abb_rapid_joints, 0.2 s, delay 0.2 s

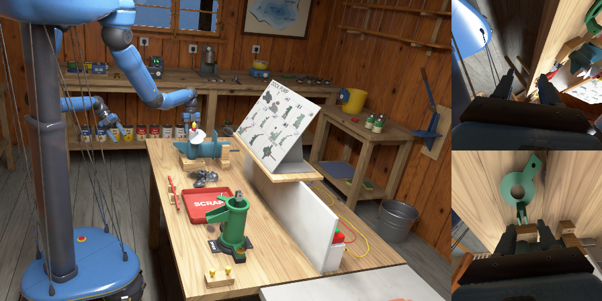R joints -9 31 59 -13 -100 127, 583 -182 900, -12 -24 -96, 88 -48 1, 45. L joints 1 -27 110 49 -82 -150, 282 54 881, 9 -75 -66, 58 -50 64, 50. Torso joints 777. Base. Camera -779 -1391 1623, 75 53 -40, 61 -78 11
T_ROB_R: MoveAbsJ [-9.3,31.3,59.1,-12.5,-99.5,127.1], vmax, fine, tool0;
T_ROB_R: g_MoveTo 44.9;
T_ROB_L: MoveAbsJ [1.3,-26.5,110.3,49.0,-81.9,-150.1], vmax, fine, tool0;
T_ROB_L: g_MoveTo 50.4;
Set_torso [777.2];
Set_base [0.0,0.0,0.0];

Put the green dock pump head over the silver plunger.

T_ROB_R: MoveAbsJ [-9.2,31.0,58.7,-12.0,-99.0,127.6], vmax, fine, tool0;
